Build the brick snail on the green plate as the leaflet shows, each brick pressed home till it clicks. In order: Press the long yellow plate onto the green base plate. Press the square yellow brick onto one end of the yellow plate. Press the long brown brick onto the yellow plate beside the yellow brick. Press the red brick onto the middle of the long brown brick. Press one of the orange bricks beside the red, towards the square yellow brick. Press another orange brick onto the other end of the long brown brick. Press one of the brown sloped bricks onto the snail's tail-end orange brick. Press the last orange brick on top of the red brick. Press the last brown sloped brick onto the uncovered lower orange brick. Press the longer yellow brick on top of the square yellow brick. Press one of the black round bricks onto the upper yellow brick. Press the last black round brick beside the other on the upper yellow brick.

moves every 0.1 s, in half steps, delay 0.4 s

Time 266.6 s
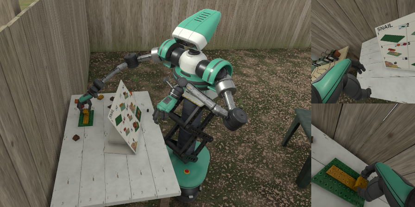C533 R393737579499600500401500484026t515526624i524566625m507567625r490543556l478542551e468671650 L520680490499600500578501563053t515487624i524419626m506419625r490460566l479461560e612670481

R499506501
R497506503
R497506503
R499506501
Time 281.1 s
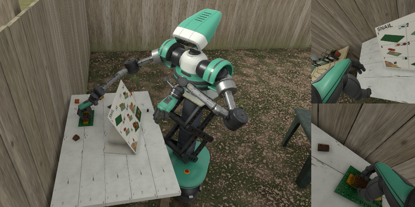C533 R397741563500600500401500487025t514525624i522565625m505566624r490543556l478541551e468676636 L520680490499600500578501563053t515487624i524419626m506419625r490460566l479461560e612670481

R501508501t500499500i500501500m500501500
R501500501t500499500i500502500m500501500
R501478501t500499500i500502500m500502500
R499456507500502500500t500498500i500502500m500502500e491478513
R486448533500512500500t501492500i500508500m500509500r500499502l500500502
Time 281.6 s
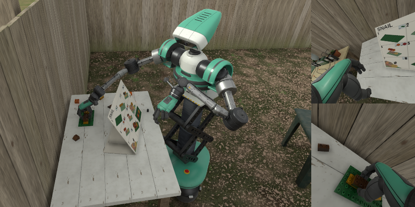C533 R397741563500600500401500487028t514524624i522566625m505567624r490543556l478541551e468676636 L520680490499600500578501563053t515487624i524419626m506419625r490460566l479461560e612670481

R471454565500524500500t501489500i501512500m500513500r500498506l500499503
R458474592499532499500t501492500m501510501r500499505l501498506
R449494608500538500500r500499503
R450506611500540500500r500500502l500500503
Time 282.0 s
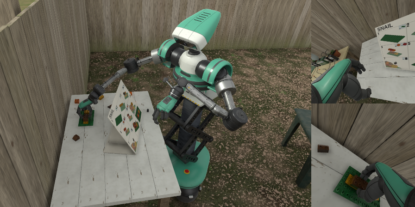C533 R396736564500600500401501488032t514522624i523569625m506569625r490543556l478541551e467672639 L520680490499600500578501563053t515487624i524419626m506419625r490460566l479461560e612670481

R453510603500538500500r500500502l500500502
R461514586500530500500r500500502l500500502e501494511
R471518565501524501500r500500502e499496504
R481520542501516501500r500500502
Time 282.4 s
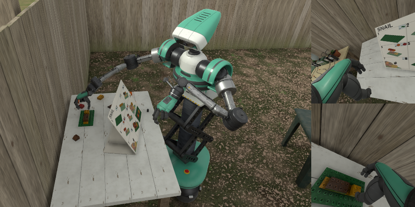C533 R387731584500600500401500512053t515513624i523580625m506581626r490541562l479539557e467671647 L520680490499600500578501563053t515487624i524419626m506419625r490460566l479461560e612670481

R491520522l500500501
R496512507500502500500r500499501
Rr500499501
hold
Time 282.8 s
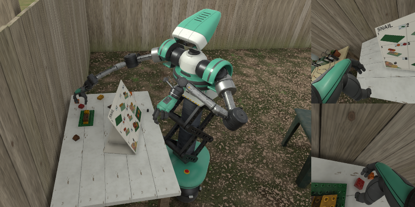C533 R380734601500600500406500533053t515512624i523580625m506581626r490541564l478539559e467670648 L520680490499600500578501563053t515487624i524419626m506419625r490460566l479461560e612670481

hold
hold
R500508497t500505500i500495500m500495500
R500516497
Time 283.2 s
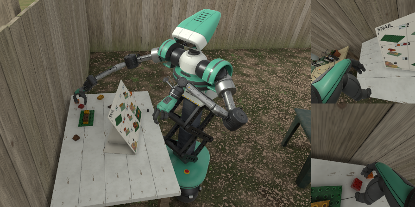C533 R379737603500600500406500535053t515512624i523580625m506581626r490540566l478539559e467671648 L520680490499600500578501563053t515487624i524419626m506419625r490460566l479461560e612670481

R500522497t500505500i500495500m500494500
R500524497t500504500i500495500m500494500
R500522500t500504500i500495500m500494500
R500516500t500504500i500495500m500494500
R500508500t500504500i500495500m500494500
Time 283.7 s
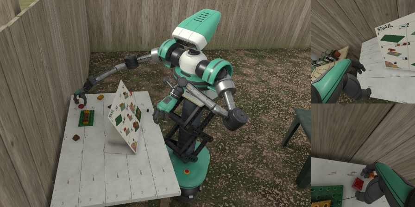C533 R379740602500600500406500535044t515517624i523576625m506576626r490540566l478539559e467672646 L520680490499600500578501563053t515487624i524419626m506419625r490460566l479461560e612670481

Rt500504500i500495500m500494500
Rt500504500i500495500m500494500
Rt500499500i500495500m500499500
Rt500505499i500498499m500497498
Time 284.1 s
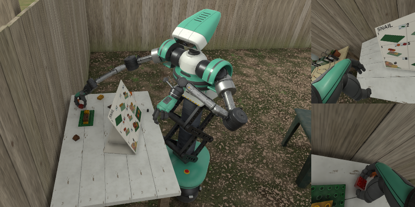C533 R379743602500600500406500535033t515521624i523570625m506568626r490540566l478539559e468673645 L520680490499600500578501563053t515487624i524419626m506419625r490460566l479461560e612670481

Rt501518496i499493498m499492496r500501498l501500498
Rt503530491i498489496m499487494r500500497
Rt503532489i498486495m499485494l501500497
R500496500t503531489i498485495m499484494r500500497
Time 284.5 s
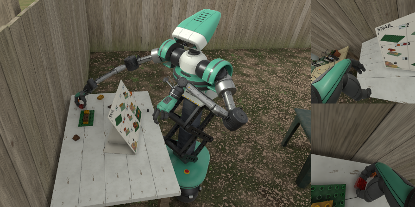C533 R379743602500600500406500535029t515521625i524565626m507565626r490540566l478539559e468673645 L520680490499600500578501563053t515487624i524419626m506419625r490460566l479461560e612670481

R500482500r500500497l501500498
R503466494r500500497l500500498
R515452471500490500500r500500497l500500498
R528446442500478500500
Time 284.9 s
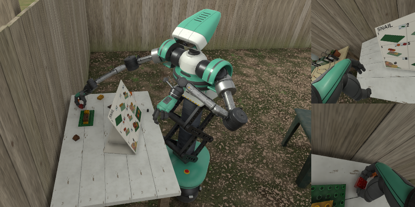C533 R379743602500600500406500535026t515525624i523566625m506565625r490540563l479539557e468673645 L520680490499600500578501563053t515487624i524419626m506419625r490460566l479461560e612670481

R542452414500466500500r500501497l500501498
R552464394500458500500e497492492
R555476388500458500500e496494480
R551482395500460500500t502530489r499501499l500501498
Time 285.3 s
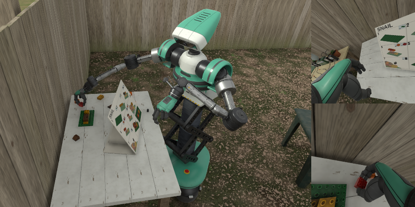C533 R382734596500600500404500528026t515525624i523566625m505565625r490540559l479540554e467671647 L520680490499600500578501563053t515487624i524419626m506419625r490460566l479461560e612670481

R543496413500466500500
R534506431500474500500
R520516459500484500500r500501499
R510522482499492499500
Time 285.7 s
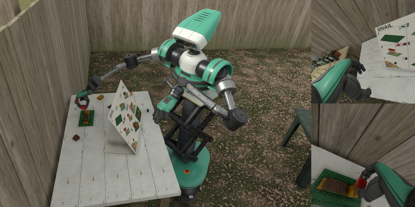C533 R392728574500600500400500498026t515525624i523566625m505565625r490541557l479541552e466670644 L520680490499600500578501563053t515487624i524419626m506419625r490460566l479461560e612670481

R504516496
R500506500
hold
hold
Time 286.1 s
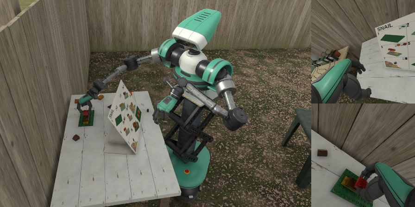C533 R397731564500600500401500485026t515525624i523566625m505565625r490542556l478541551e467672640 L520680490499600500578501563053t515487624i524419626m506419625r490460566l479461560e612670481

hold
hold
hold
R499500499500496500500
R498502496500492497500
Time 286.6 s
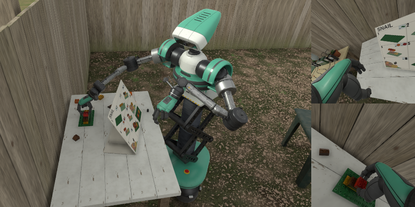C533 R397732564500600500401500485026t515525624i523566625m505565625r490542556l478541551e467672640 L520680490499600500578501563053t515487624i524419626m506419625r490460566l479461560e612670481

R498504496500492497500t501530489r500501500
R499506499
R499508501
R499506501
R499506501
R496506502
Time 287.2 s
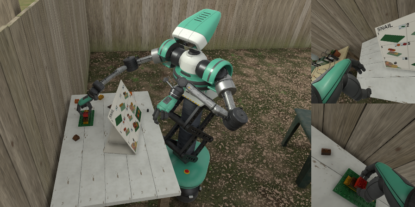C533 R397733563502600500402502480026t515525624i523566625m505565626r490543556l478541551e467672639 L520680490499600500578501563053t515487624i524419626m506419625r490460566l479461560e612670481

R499506501
R500508500
R500512500
R501514501
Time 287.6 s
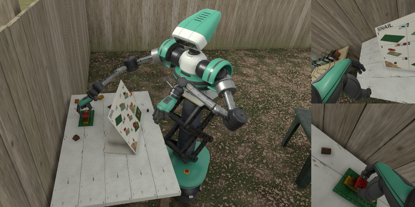C533 R397734563502600500402502480026t514525624i523566625m505565626r490543556l478541551e467673639 L520680490499600500578501563053t515487624i524419626m506419625r490460566l479461560e612670481

R501518501
R501520499
R501520499
hold
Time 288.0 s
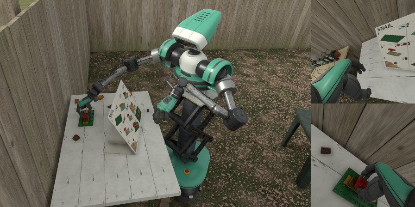C533 R396735563501600499402501480026t514524624i523565625m505565625r490543556l478541551e467673638 L520680490499600500578501563053t515487624i524419626m506419625r490460566l479461560e612670481

hold
hold
R501512501t501516496i500493498m501492497
R501508501t500501500i500500501m500499500
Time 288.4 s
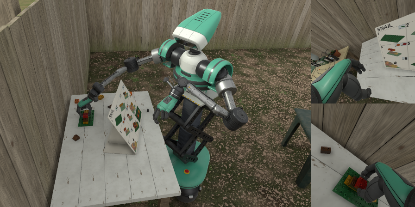C533 R396736563501600499402501481025t514524624i523565625m505564625r490543556l478541551e467674638 L520680490499600500578501563053t515487624i524419626m506419625r490460566l479461560e612670481

R503504500t500499500i500501500m500501500
R503500500t500499500i500502500m499502500
R503482500t500498500m500502500
R503460505500496500500t500498500i500502500m500502500
R507444522500480500500t500493500i500508500m500510500r500499502l500500502e494472546
R514444545500464500500t501491500i500512500m500513500r500498506l500499503e497466575
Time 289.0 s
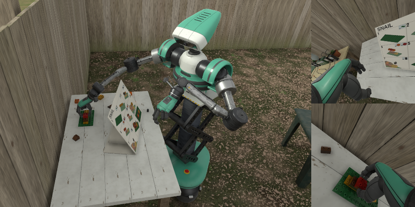C533 R396736563502600500402501480030t514522624i523567625m505566626r490543556l478541551e467673638 L520680490499600500578501563053t515487624i524419626m506419625r490460566l479461560e612670481

R519464563500452500500t501493500m501511500r500499505l501498506e508468593
R523486574500444500500i500506500r500499503
R524496575500440500500r500500502l500500503
R530500572500438500500r500500502l500500502
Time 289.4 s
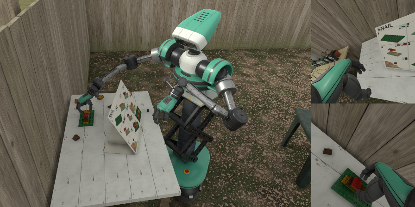C533 R398726568501600500405501468044t514516624i523575625m505575626r490542558l478541553e466669647 L520680490499600500578501563053t515487624i524419626m506419625r490460566l479461560e612670481

R538502569500438500500r500500502l500500502
R548504567500440500500r500500502
R559506563500440500500r500500502
R566508559500440500500l500500501
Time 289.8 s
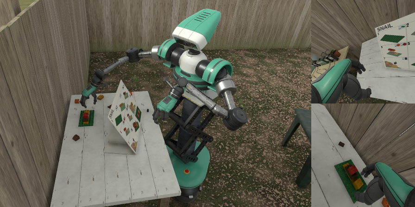C533 R403724583501600501427501432053t515513624i523580625m506581626r490541563l478540557e471663666 L520680490499600500578501563053t515487624i524419626m506419625r490460566l479461560e612670481

R570508557499438499500r500499501
R574508555499438499500r500499501
R579510552500438500500
R585512549501440499500
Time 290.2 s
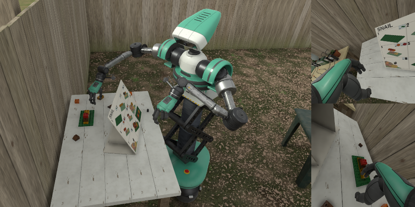C533 R415726596500600501462501407053t515512624i523580625m506581626r490541565l478539559e477657678 L520680490499600500578501563053t515487624i524419626m506419625r490460566l479461560e612670481

R593512546501440499500
R602514542500438497500
R609516541500438497500
R610516539501440499500
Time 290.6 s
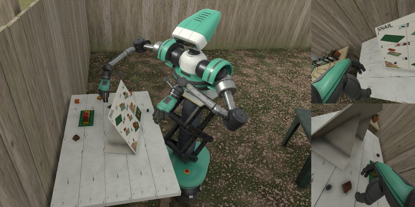C533 R431727607499600501505501400053t515512624i523580625m506581626r490540566l478539560e482650686 L520680490499600500578501563053t515487624i524419626m506419625r490460566l479461560e612670481

R607516536501442499500
R598516534501446499500
R584518529500454497500
R565522523500464497500
